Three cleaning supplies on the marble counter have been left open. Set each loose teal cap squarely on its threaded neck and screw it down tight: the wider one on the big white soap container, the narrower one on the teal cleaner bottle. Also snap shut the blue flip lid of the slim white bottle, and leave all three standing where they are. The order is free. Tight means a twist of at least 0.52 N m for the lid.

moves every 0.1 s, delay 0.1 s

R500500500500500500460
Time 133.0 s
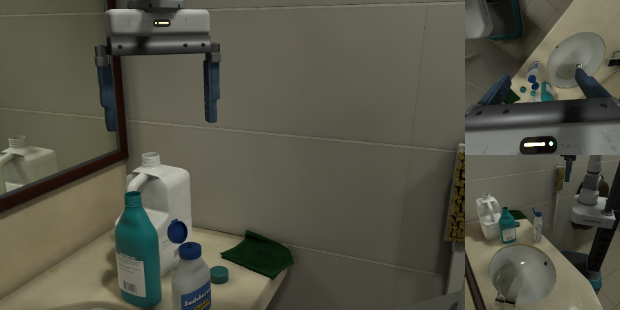C517 R478528380501600499407500464110e571468382

R500503504500500500460
R498509510500499500460
R496519519500497500460
R493529529500493500460
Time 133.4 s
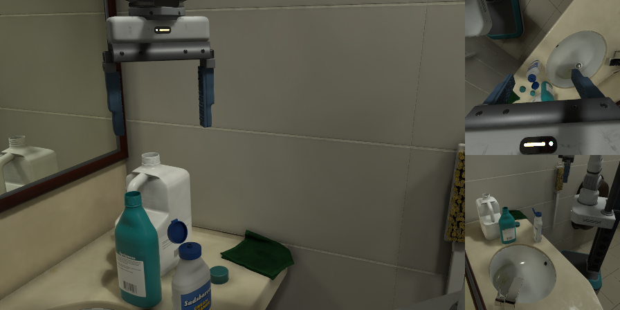C517 R477532384500600499407500462088e570468383

R492536537500490500460
R492539541500488500460
R492540541501486500460
R492540541501486500460
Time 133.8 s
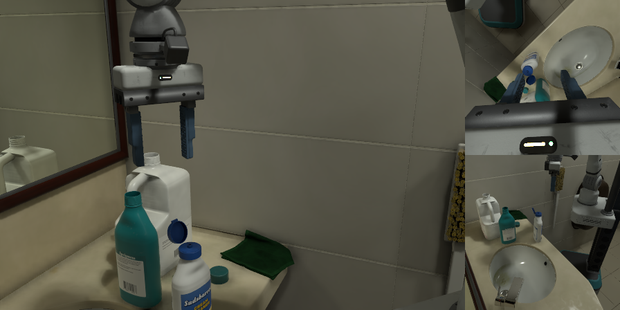C517 R474549401501600499416500446052e564471388

R491540541501487500460
R491540542501487501460
R492539540500487501466
R493537538500489500500
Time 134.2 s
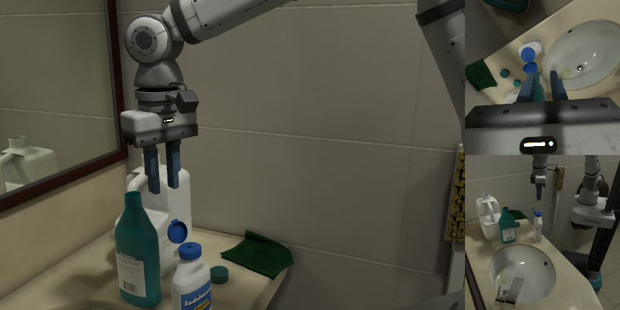C517 R470567419500600499428500431016e555475395

R494530531501492500500
R495520521
R498510511
hold
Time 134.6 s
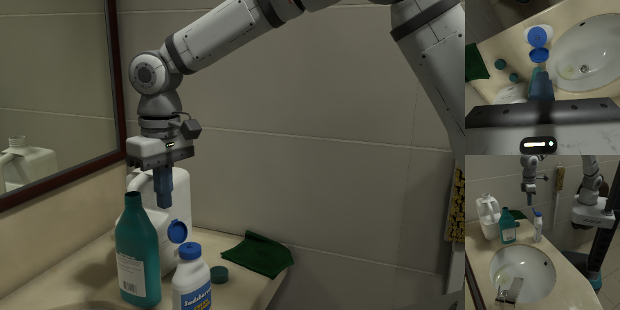C517 R468576429500600500433500426000e549479401

hold
hold
hold
R500500500
R500504500500499500500
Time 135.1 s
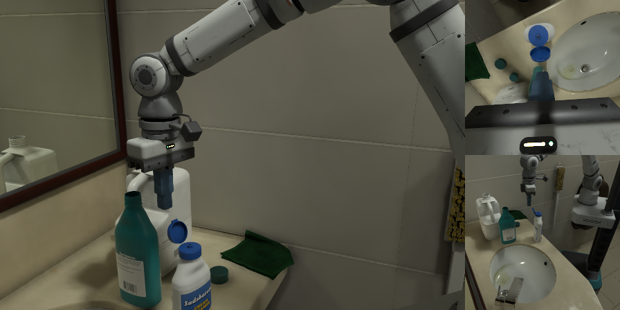C517 R468576429500600500433500426000e549479401

R500509500
R499514501
R499518501
R500516500
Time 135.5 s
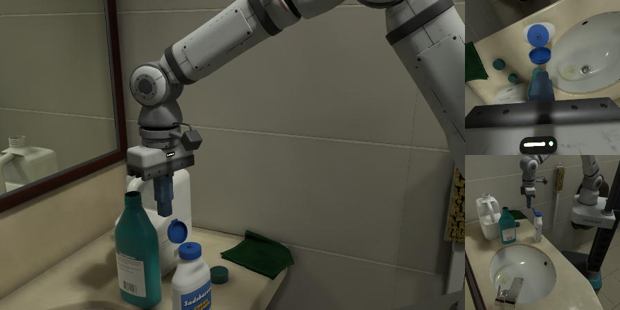C517 R468582429500600500434500425000e547481401

R501511500
R502505499
R504501497
R507497494
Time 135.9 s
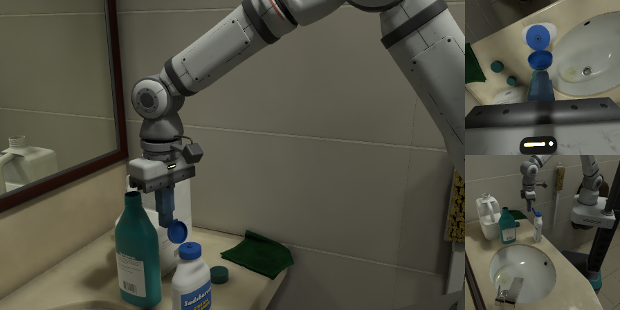C517 R469585429500600500434500425000e546481401

R510495492
R511495491
R511496491
R511498491
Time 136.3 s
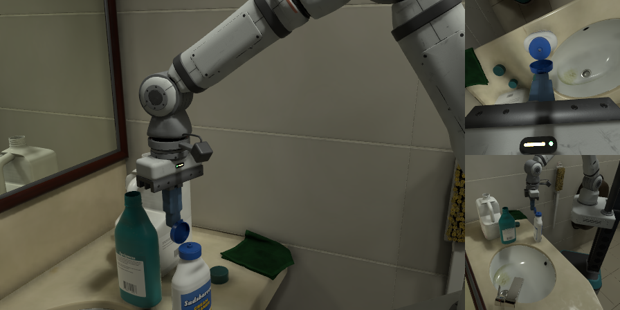C517 R473583425500600500434500425000e551478399

R512500490
R512502490
R511504491
R509507493
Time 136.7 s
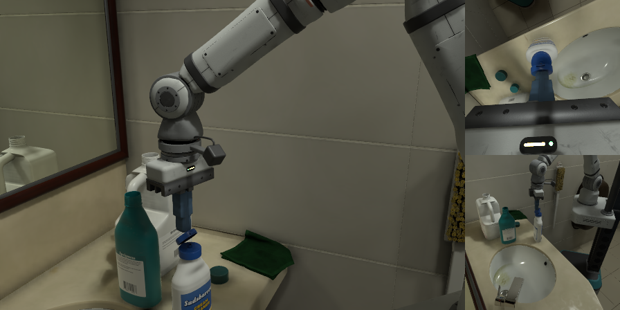C517 R478584421500600500434500425000e554476397

R507509494
R504508497
R501506499
R500506500
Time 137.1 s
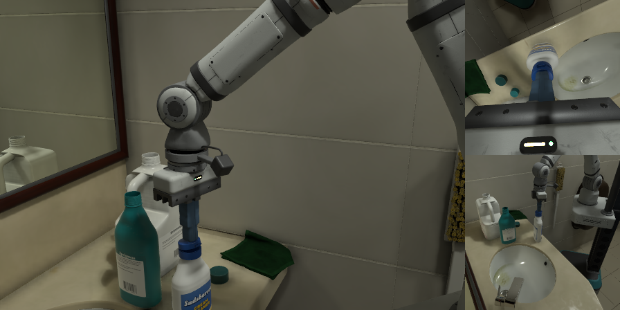C517 R480588419500600500434500425000e554476397

R500507500
R500509500
R499511500
R499513500
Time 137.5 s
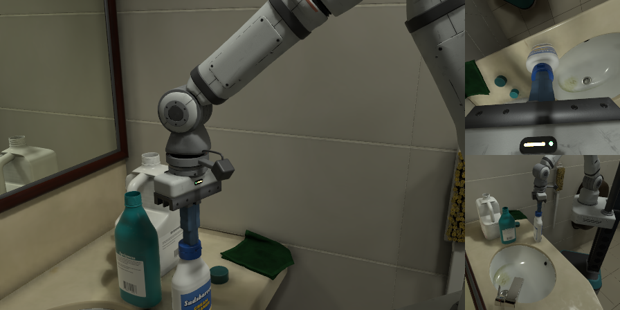C517 R481589419500600500434500425000e553476397

R499515500
R499516500
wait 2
R500508500
R500501502
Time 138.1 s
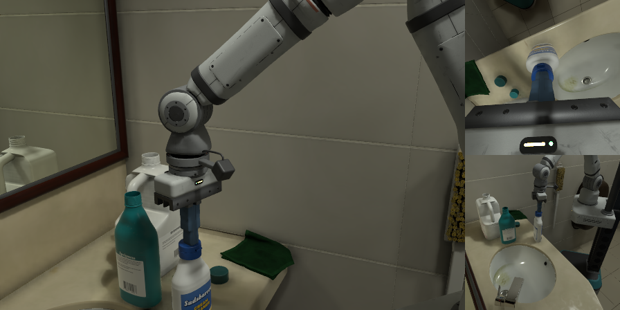C517 R481589419500600500434500425000e553476397

R501499507500499500500
R503500516500496501500
R505510529500488501500
R506522541500480500540
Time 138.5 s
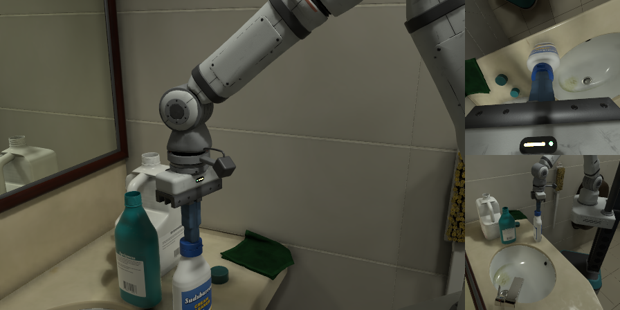C517 R481588424499600500437499422000e554476399

R508537548501474499540
R509552550501471498540
R494502497500501500505
hold
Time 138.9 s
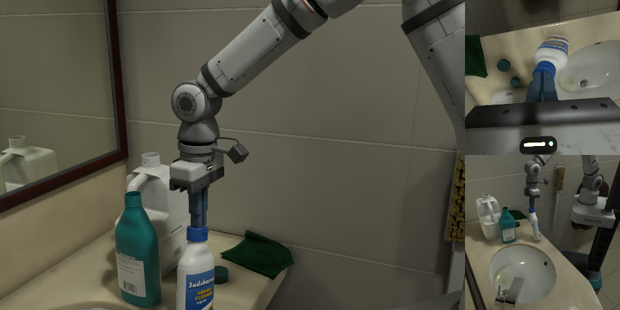C517 R483588434499600499452498412013e554477403

R498503501
hold
hold
hold
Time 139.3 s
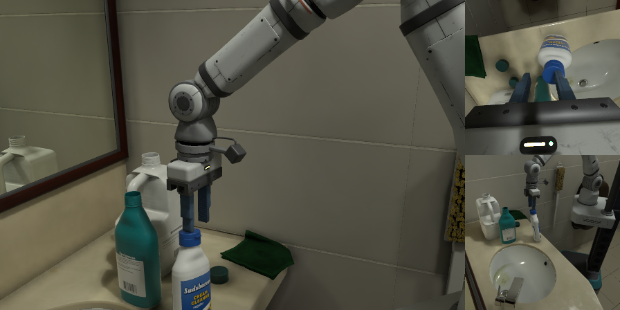C517 R482588434498600499451498413036e554477403

hold
hold
hold
hold
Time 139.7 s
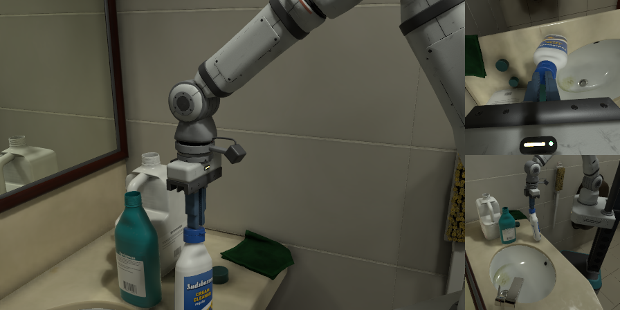C517 R482588434498600499451498413000e554477403

hold
hold
R500503499
R500503497
R500503495
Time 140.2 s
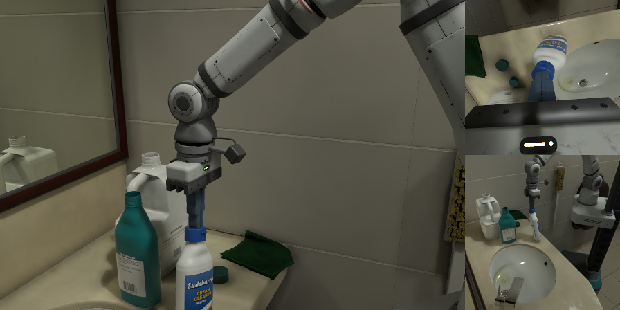C517 R482588433498600499451498413000e554477403

R500502493
R500503491
R499503489501500499500
R499503488
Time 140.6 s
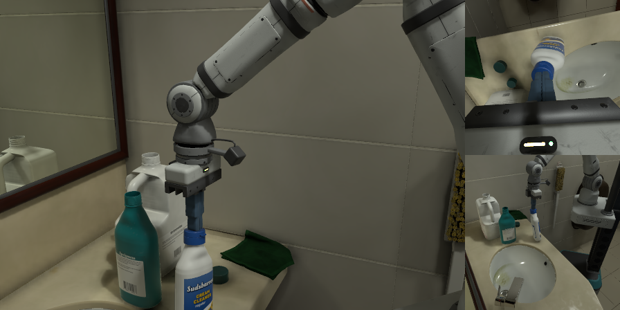C517 R481588430499600500451499413000e554477401

R499503487
R499503487
R499503488
R499503488501500499500
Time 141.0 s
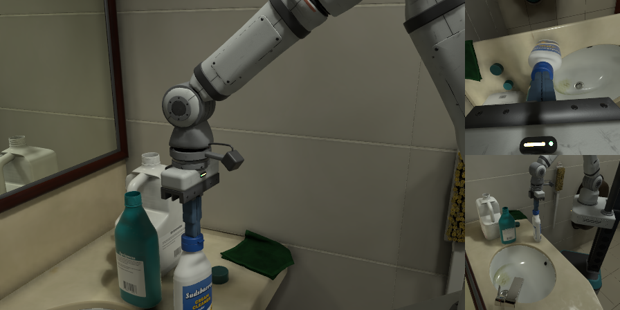C517 R481588423499600500451500413000e554476399

R499503489
R499502491
R500502494
R500502496
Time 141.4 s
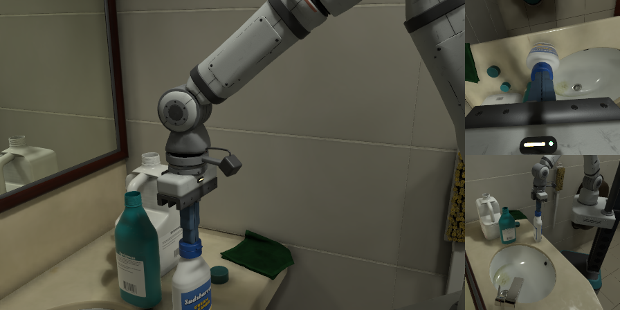C517 R481589420500600501451501413000e554476397

hold
hold
R500490500
R501480501500500500540
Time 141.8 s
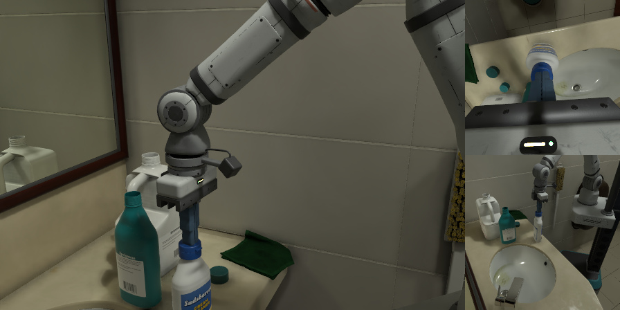C517 R480586419500600501451501413000e554476396

R502476508500499500540
R503481518500498500540
R505494534500495500540
R508507546500490500540
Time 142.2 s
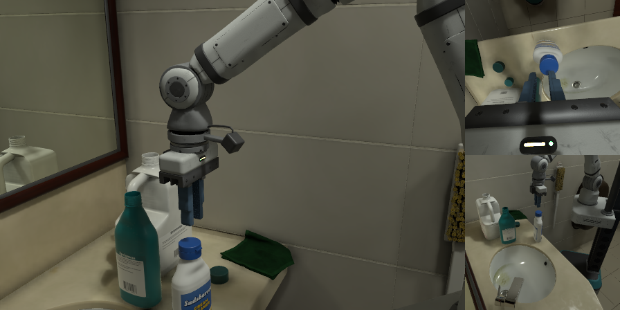C517 R482580427500600501455500411028e558474399

R509516547500488499540
R507519542500487499533
R506523538501486500500
R506528535501486500500
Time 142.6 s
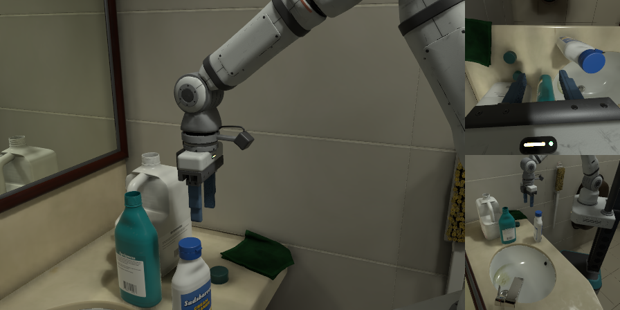C517 R485588446500600500473500404064e554479408

R506531532500486500500
R505533530500487500500
R505535528500487500500
R505536527500486500500
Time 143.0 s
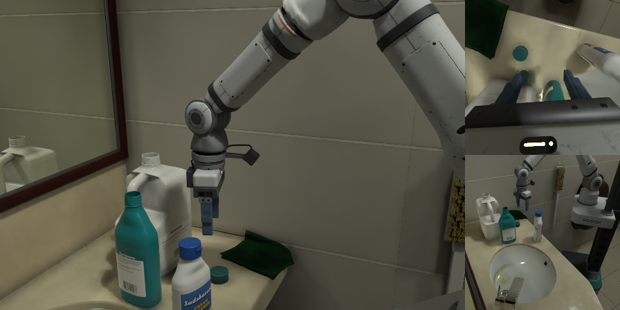C517 R488603460500600500494500400070e548486418

R504536526501486500500
R504536525501487500500
R504537522500489500500
R503537518500491500500
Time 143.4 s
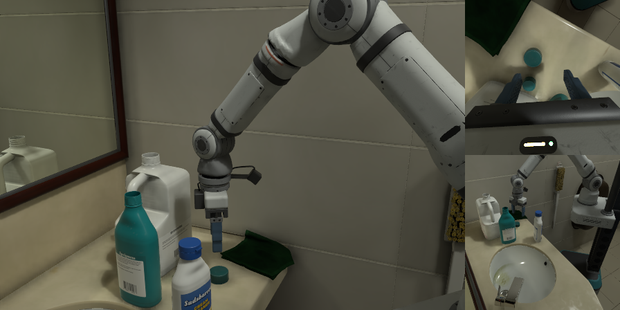C517 R490619470500600500513500401070e542495428

R501529511500494500500
R501520504
R501510501
hold
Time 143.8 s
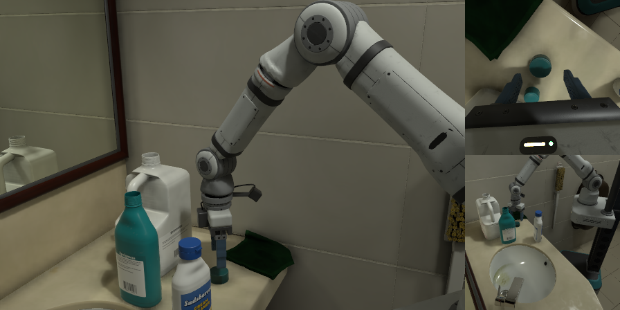C517 R490629474500600500519499402070e539501433

hold
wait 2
R500503500
R500507500
R499514501
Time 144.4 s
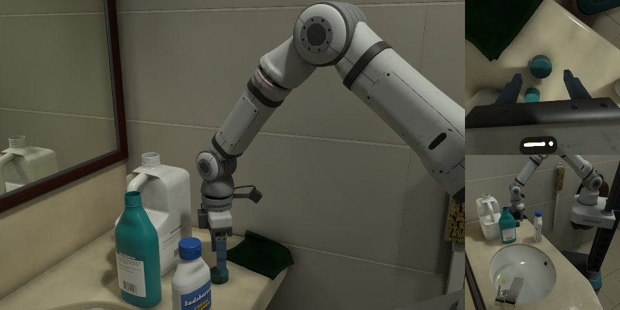C517 R490630474500600500518500402070e539502433

R499520502501499501490
R500522502
R500521501500500500500
R499516501
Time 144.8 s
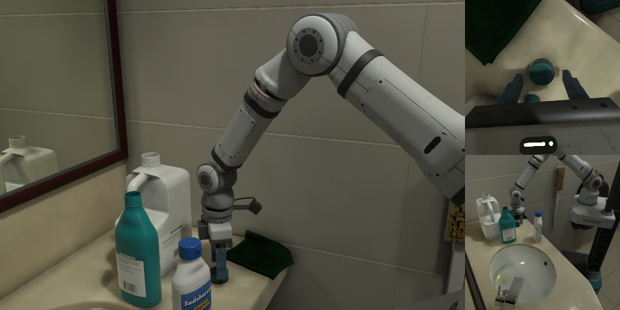C517 R490638474500600500519500402060e536508436

R500511500
hold
hold
R500500500500500500460
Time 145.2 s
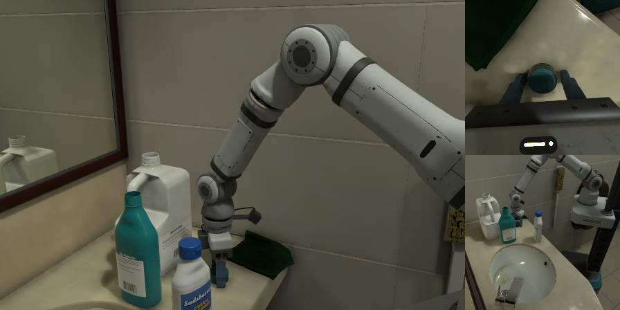C517 R490642474500600500519500402060e535510437

R500500500500500500460
R500500500500500500460
R500499500500500500460
R500500500500500500490
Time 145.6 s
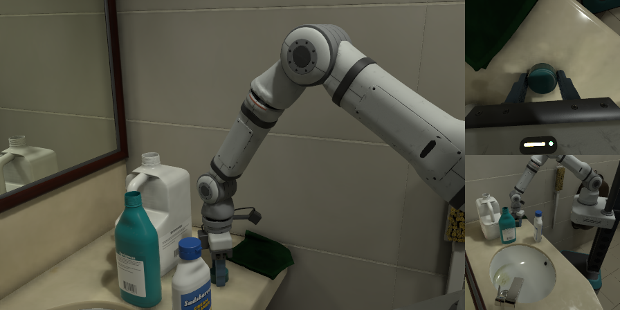C517 R490642474500600500519500402047e535510437

R500500500500500500490
R500500500500500500490
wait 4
R500490500
R501477500500498500500
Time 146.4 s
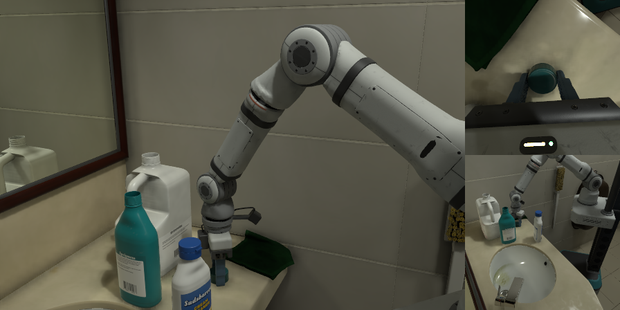C517 R490639475500600500519500402046e535509437

R501460499500492500500
R501447499500485500500
R500440500500480500500
R500438500500477499500
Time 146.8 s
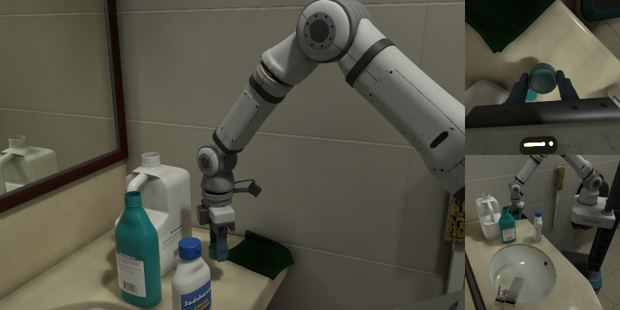C517 R490620474499600500538501408046e543496430

R497437501500475499500
R494437501500475499500
R489439503500475499500
R483441505500475500500
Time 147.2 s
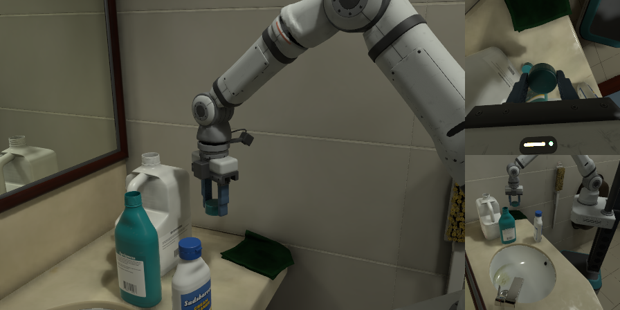C517 R487592475500600500570500429046e550487423

R475445508500475500500
R467450510500475499500
R458458513500475499500
R452467515500476500500
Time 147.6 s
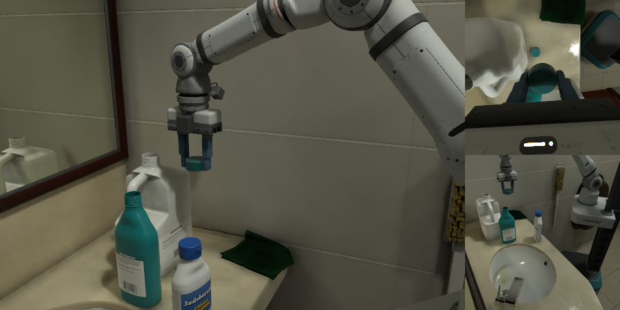C517 R473570480500600500592500460046e545490424

R454478515500481500500
R458487513500486500500
R462493512500489501500
R469497510500494501500
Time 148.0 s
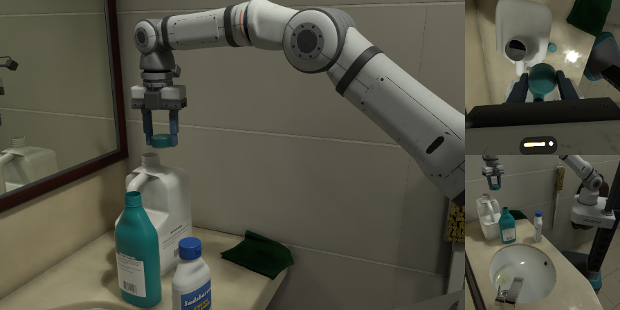C517 R455562486500600500599500484046e531509432

R478500507500498501500
R489502503
R496502501500500500500
hold
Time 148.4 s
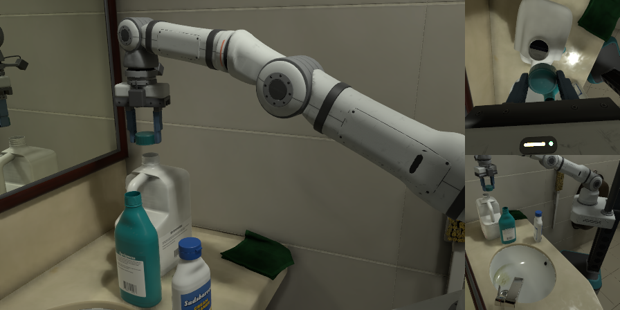C517 R449562488499600500599501486046e524524436

hold
hold
R501501504501500501500
R501502509502500502500
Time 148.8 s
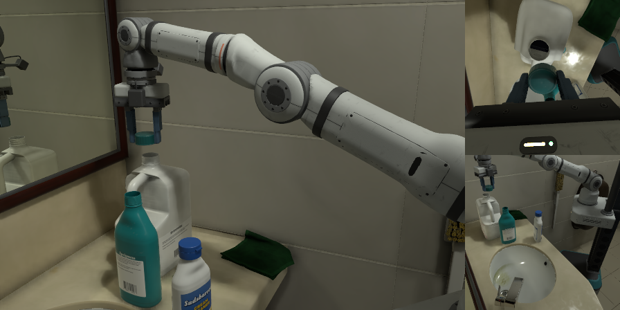C517 R449562488499600501599501486046e524524436

R501504515502500503500
R500507518502500503500
R500512516
R500516511
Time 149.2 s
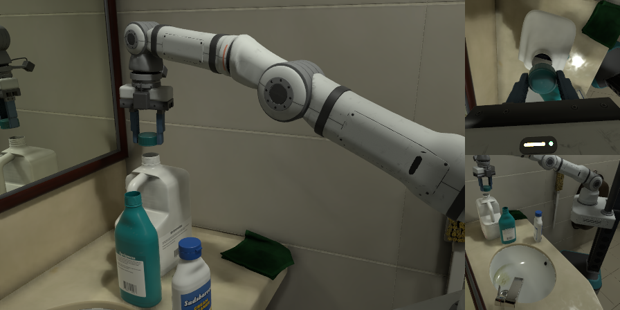C517 R449566495496600503599505486046e525526439

R500518505500500499500
R500519501499500498500
R500516500
R500512500499500499500
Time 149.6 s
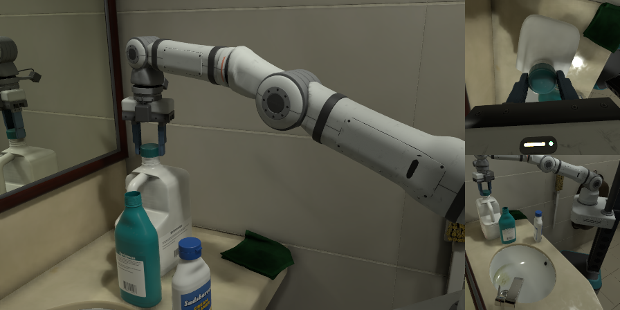C517 R449574497498600502599503486046e524529440

R501505499
R500502500
hold
hold
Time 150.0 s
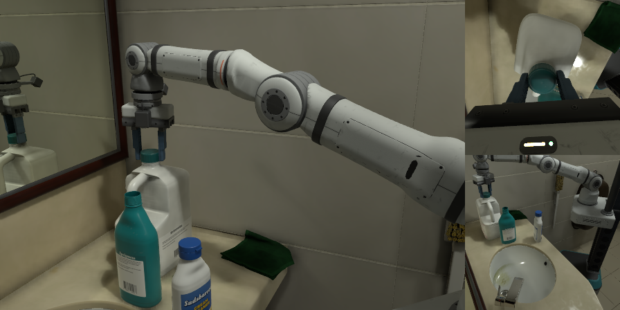C517 R449575497498600502599502486046e524530440

R500500499500502500500
R500503499500508500500
R500505500500516500500
R499506500500529501500
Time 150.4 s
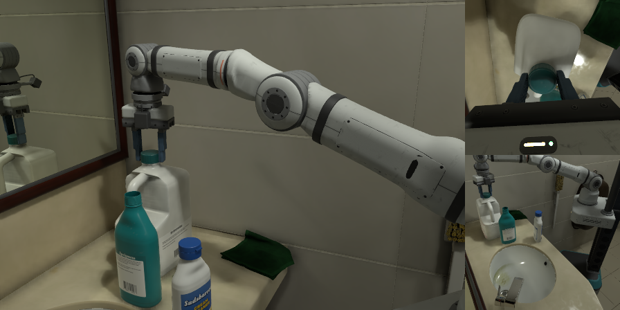C517 R450576496499600501596502474046e524530440

R499509500500541501500
R499511500499546502500
R498513501499546502500
R498514501499546502500
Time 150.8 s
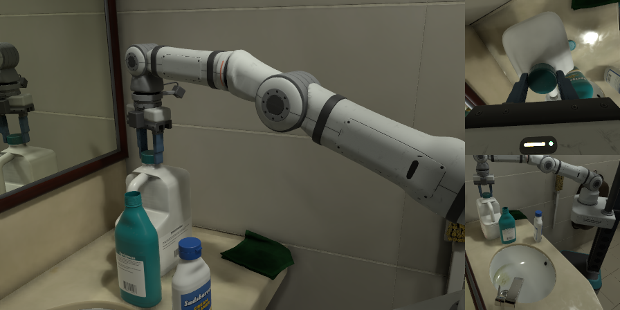C517 R450576496499600502561502421046e524530440

R498514501499547502500
R498515501499547501500
R499515501499547501500
R499515500499547501500
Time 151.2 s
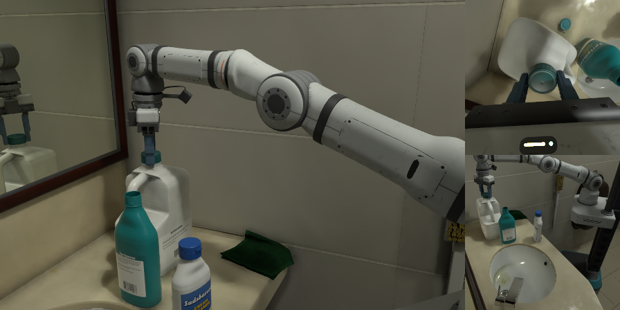C517 R449576497497600502496502400046e524529440

R500515500499547500500
R500515499498547500500
R500515499498547500500
R500515499497547501500
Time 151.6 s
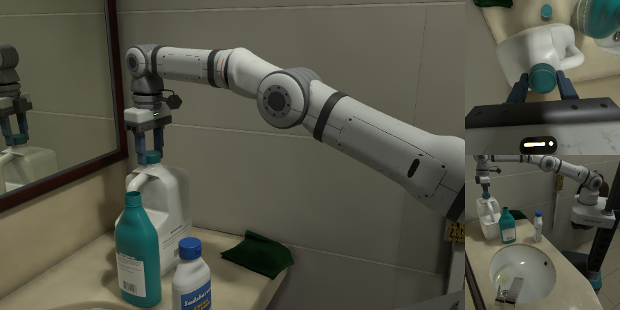C517 R449576497498600504433501426046e524528439

R500515499497546501500
R499515499497546501500
R499515499497547502500
R499515499497547502500
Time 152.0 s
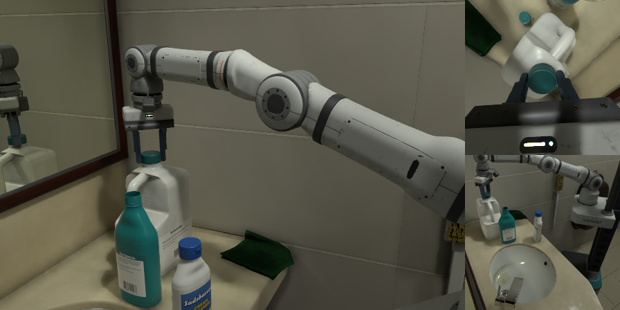C517 R450576497499600503401499486046e524529439

R499515499497547502500
R498516499497547502500
R498516499498546502500
R498516500498546502500
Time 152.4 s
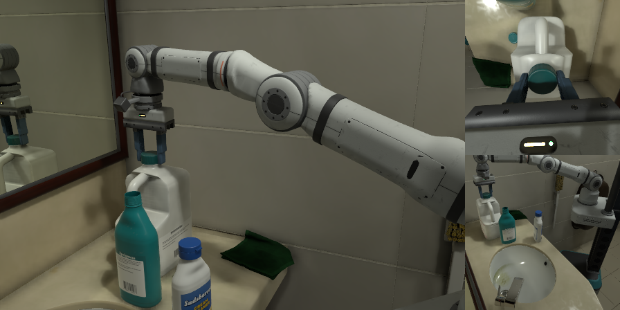C517 R450576497499600503415498553046e524529440

R498516500498547502500
R497515500499547502500
R498515500499543502500
R498516500499537501500
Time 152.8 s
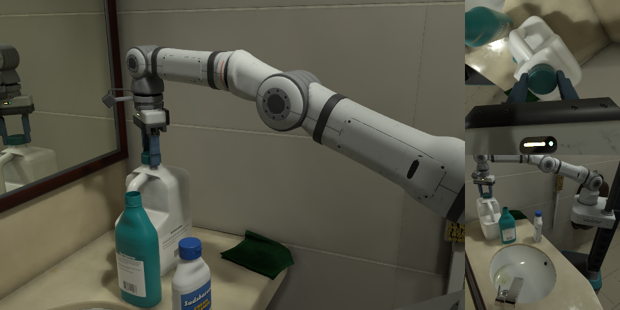C517 R450577497498600502467498594046e524529440

R498515500499531500500
R498515500499526500500
R499515500499520500500
R499515499499516500500
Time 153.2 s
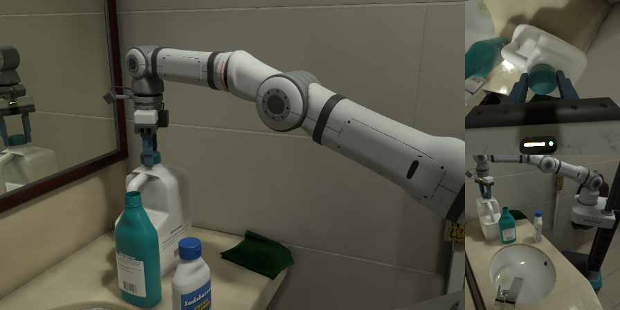C517 R450577497498600502504498600046e524529440

R499516499499512500500
R499516499499507500500
R499516499499505499500
R499516499499504499500
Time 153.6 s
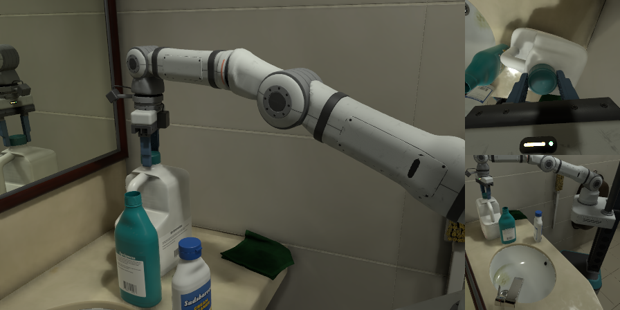C517 R450577497498600502515498599046e524529440

R499516499499504500500
R499516499499504499500
R499516499499504499500
R499516499499505499500
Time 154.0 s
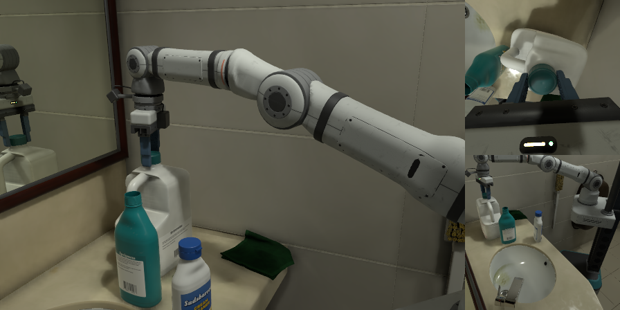C517 R450577497498600502517498599046e524528440

hold
R498501500500499500500
hold
hold
